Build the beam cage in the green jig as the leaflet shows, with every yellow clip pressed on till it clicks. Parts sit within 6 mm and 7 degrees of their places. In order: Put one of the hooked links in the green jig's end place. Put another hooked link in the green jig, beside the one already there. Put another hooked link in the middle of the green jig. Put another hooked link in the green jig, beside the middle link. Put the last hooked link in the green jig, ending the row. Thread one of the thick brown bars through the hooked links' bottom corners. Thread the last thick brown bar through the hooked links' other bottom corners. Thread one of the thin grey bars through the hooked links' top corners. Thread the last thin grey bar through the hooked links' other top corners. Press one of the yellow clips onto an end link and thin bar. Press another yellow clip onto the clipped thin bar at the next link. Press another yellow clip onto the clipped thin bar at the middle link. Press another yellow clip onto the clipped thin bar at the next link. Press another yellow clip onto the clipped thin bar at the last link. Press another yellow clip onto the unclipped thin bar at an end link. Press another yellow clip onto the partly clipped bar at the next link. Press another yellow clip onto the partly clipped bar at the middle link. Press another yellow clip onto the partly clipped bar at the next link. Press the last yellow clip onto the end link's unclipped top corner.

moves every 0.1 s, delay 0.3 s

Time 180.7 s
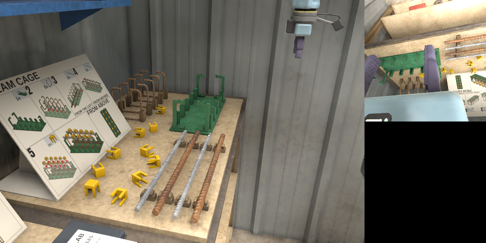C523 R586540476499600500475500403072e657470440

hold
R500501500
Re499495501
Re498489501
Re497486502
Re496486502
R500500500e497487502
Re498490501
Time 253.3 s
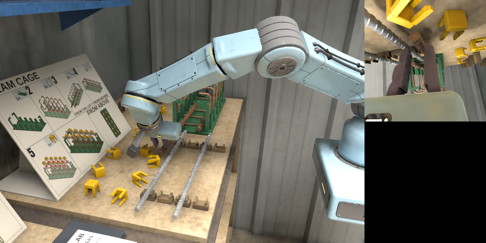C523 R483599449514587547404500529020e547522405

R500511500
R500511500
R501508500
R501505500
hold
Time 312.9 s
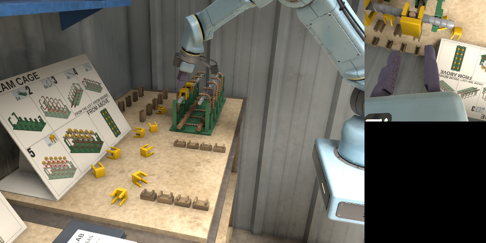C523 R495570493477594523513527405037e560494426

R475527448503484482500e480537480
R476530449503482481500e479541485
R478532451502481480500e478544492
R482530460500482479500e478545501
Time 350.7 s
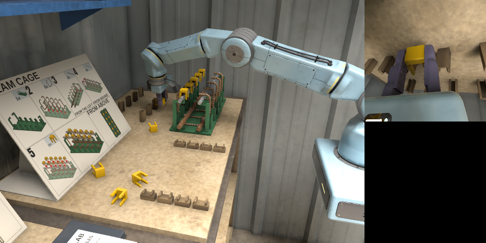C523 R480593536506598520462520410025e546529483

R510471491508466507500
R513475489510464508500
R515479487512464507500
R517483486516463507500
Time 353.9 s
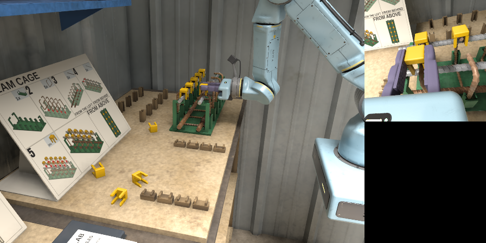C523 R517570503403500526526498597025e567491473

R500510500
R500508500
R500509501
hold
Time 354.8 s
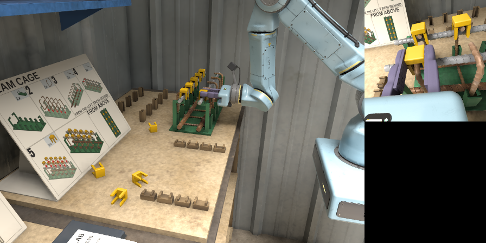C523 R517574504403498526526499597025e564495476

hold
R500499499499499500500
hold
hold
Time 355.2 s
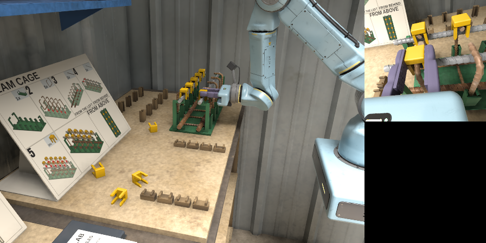C523 R517574504403500526526499597025e564495475

R500499499499500500510
R500499499499500501509
R500499500
hold
hold
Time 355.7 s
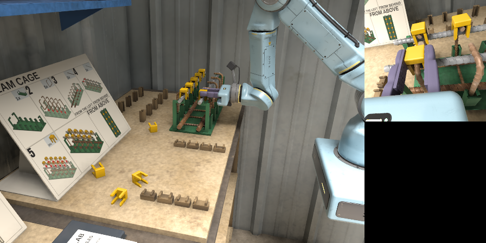C523 R517574504403499526526499597031e564495475

R500501502
R501501503
R501501502
hold
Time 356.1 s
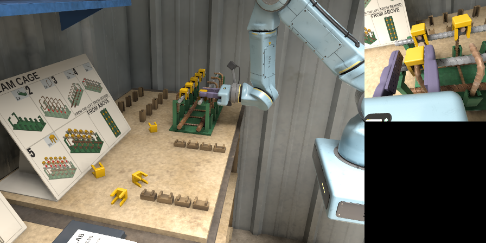C523 R517574504403499526526500597034e564495476

hold
R502494499
R504486498
R507479497498500499500
R507477495495499498503
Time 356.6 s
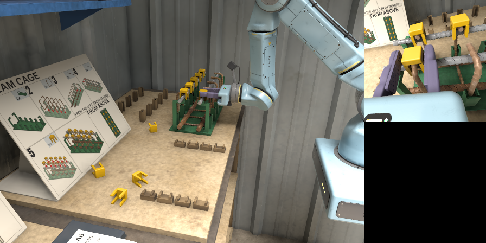C523 R518574504403499526526500597034e565494476

R502482489489499495500e526472479
R495491482482499491500
R487500472477499489500
R482505464474500487500e514482460
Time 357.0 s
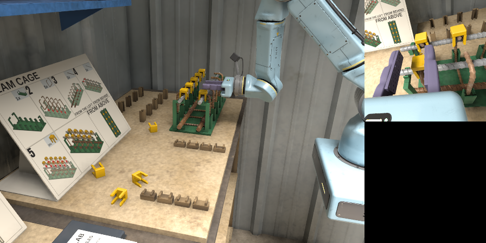C523 R520565502403503525525505597037e574484468

R479508457473502486500e511486458
R477511452474504485500
R474513450475505485500
R472515447476507485500
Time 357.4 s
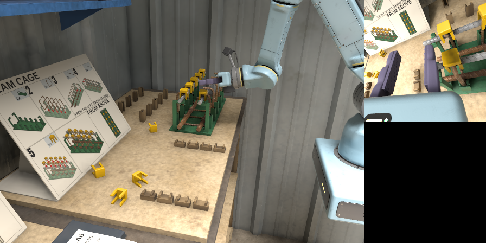C523 R514565489406528518527534590037e581476453

R472516446477508485500
R472517446478509485500
R472518447479510485500
R472519446480510484500
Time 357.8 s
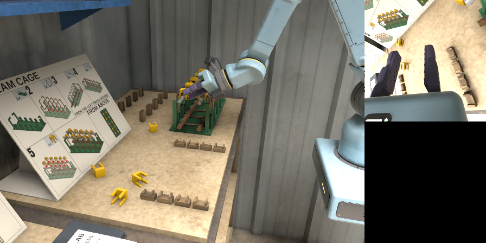C523 R502571466416553510545557569037e582474443

R473519446481511483500
R473519447482513483500
R473520447482515482500
R473522447482516480500
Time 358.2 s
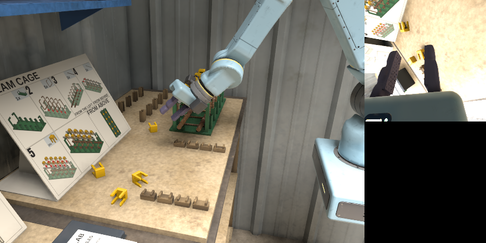C523 R489579442432574501567561541037e574480437

R474522449483517479500
R477522452484519478500
R481520458486520477500
R486518469489519478500
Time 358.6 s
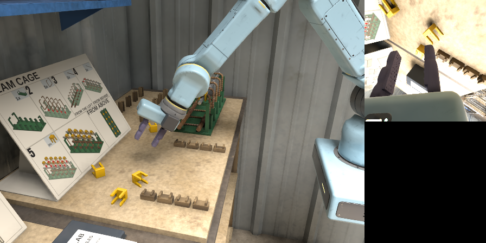C523 R477588419456589492589545508037e560493430

R492515479492516481500
R496511488495511487500
R498507494497506493500
R499503497
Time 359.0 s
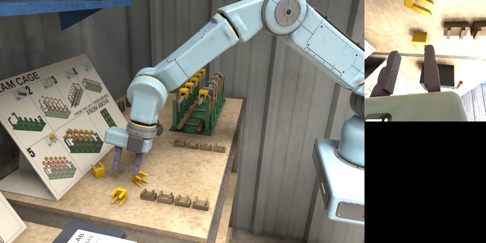C523 R470596402484597483596511475037e547511424

hold
hold
R500505500
R499510499
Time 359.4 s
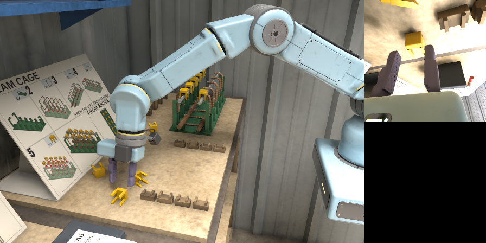C523 R469599399492598480594501467037e545515423

R498514497
R497515497
R497515498
R497511499
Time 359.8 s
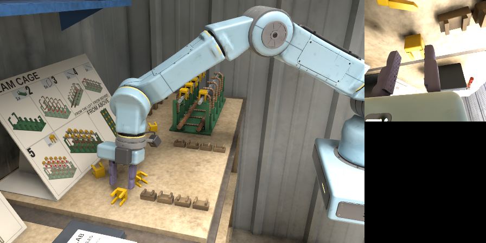C523 R469602399492598480594501467037e544518423

R498505499
hold
hold
R500500500500500500463
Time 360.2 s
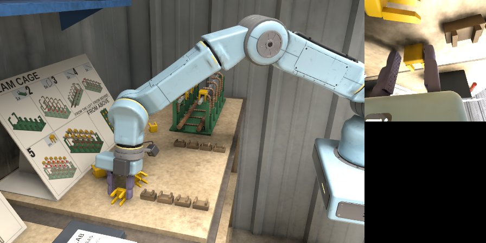C523 R467607398492598480594501467037e542521422

hold
hold
hold
hold
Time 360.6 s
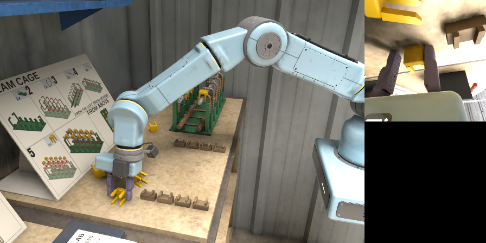C523 R467607398492598480594501467031e542522422

hold
hold
hold
R500493500
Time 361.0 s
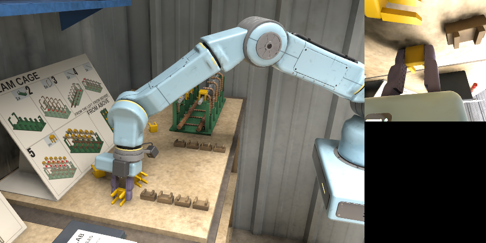C523 R467607398492598480594501467025e542522422

R500486501
R500478502500498501500
R501474505502496504500
R506473515504491510500e517467503
R510475526507486515500
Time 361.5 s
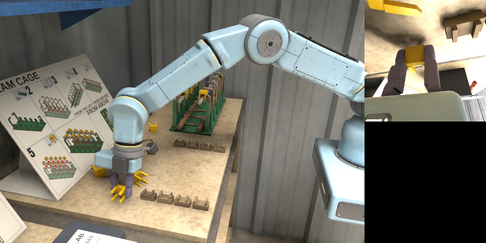C523 R467603398492598480594501467025e544518423

R515475538510483517500
R519474546511481518500
R522473551511482517500
R523474553512484516500
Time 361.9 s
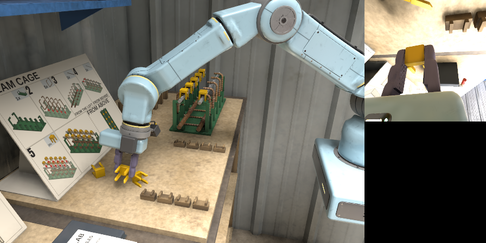C523 R470592407478596485597520484025e553501427

R523477552512486514500
R524477553513487513500
R524478554513488512500
R524479554513488511500
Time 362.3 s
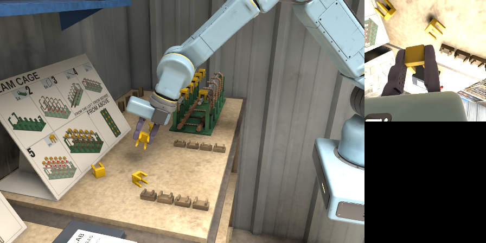C523 R480581429456590494588544514025e568484440

R524481555514488511500
R524483554514489511500
R525485554515490511500
R525486556516490511500
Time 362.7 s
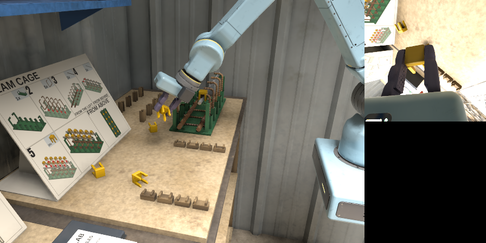C523 R491571453441580501574554540025e583475453

R525488556517490511500e524494525
R526491556518491511500e520497523
R526494557520491511500
R525497556522491511500
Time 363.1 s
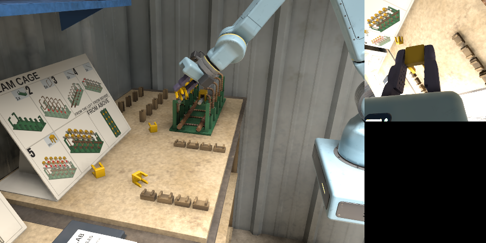C523 R502564478427568509556552564025e594471463

R526501557526492512500
R525503554529492513500
R520506544529494513500
R514508532526496511500e486520533
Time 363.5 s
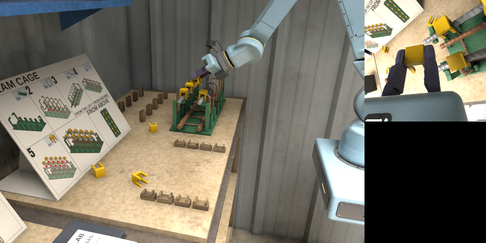C523 R514562503415550517538536586025e598472472

R508509520520498508500
R504508511512499505500
R501504503506500502500
R500501501
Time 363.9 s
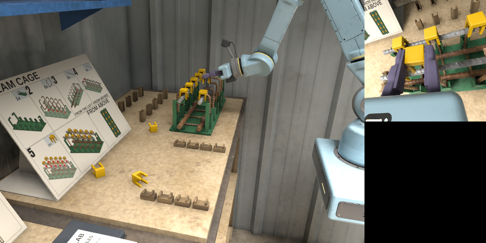C523 R522565520406525525526503596025e592479485

hold
hold
hold
hold
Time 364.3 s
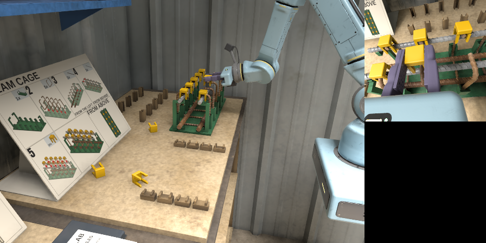C523 R522566522406520526526496596025e591481487

R500506499499500501500
R499512499
R499514500
R500512500
R500511500
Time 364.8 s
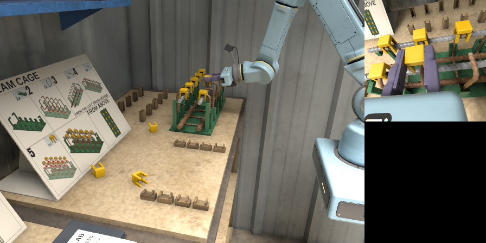C523 R522568522406520526526497596025e589483489

R500511500
R500510500
R500509500
R500509500499500499500
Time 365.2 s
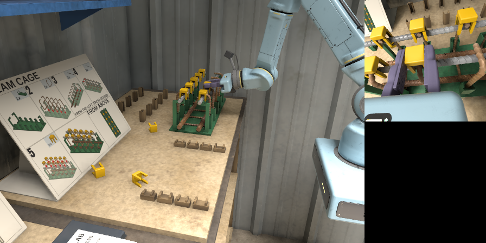C523 R522574522406520526526497596025e586487492

hold
hold
R499505500
R499501500
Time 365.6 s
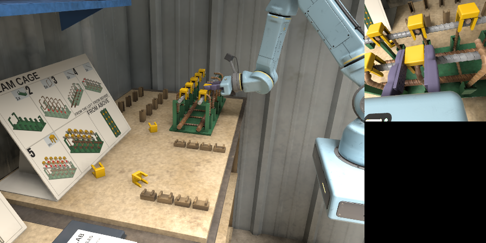C523 R522575522405518526526497596025e586488494

R499500500499500499500
R500499499
hold
hold
R500498500499500501510
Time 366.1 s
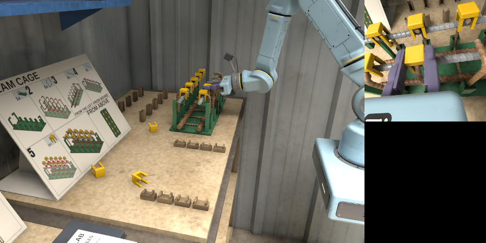C523 R522575522406520526526497596025e586487493

R500498500499500501509
hold
hold
R500501500
R500502502
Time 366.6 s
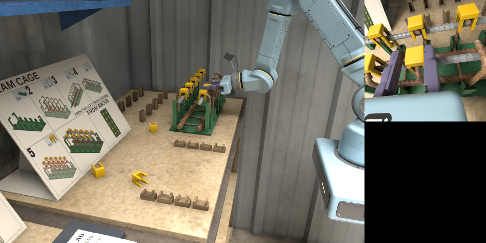C523 R522574522405519526526498596034e587487493

hold
hold
R501500500
hold
hold
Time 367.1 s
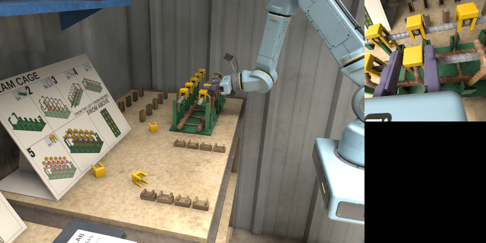C523 R522574522405519526526498596034e586487493

R502494500
R504486499
R506478498499500499500
R506475495498500497500
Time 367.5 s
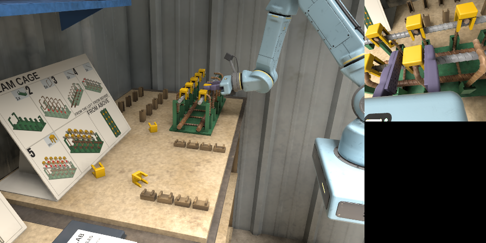C523 R522574522405519526526498596034e587486492

R502480489495500493500
R495490482492500489503
R485499471489501485500
R479505460487501481500
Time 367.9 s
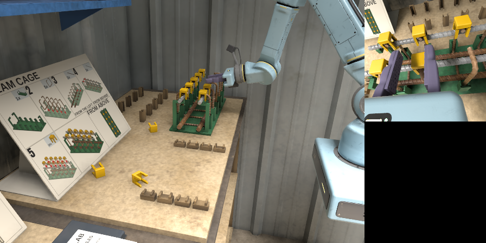C523 R525565521406523526526500596034e594477483

R475508452487501480500
R473511449487502481500
R471514447488503482500
R470516446489503482500
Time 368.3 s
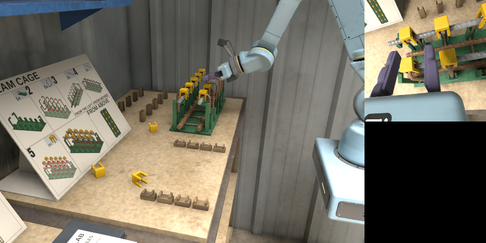C523 R518565506415549520528510595037e595471469

R471517447490503483500
R472517449491504483500
R471518448491504483500
R471519448491504484500
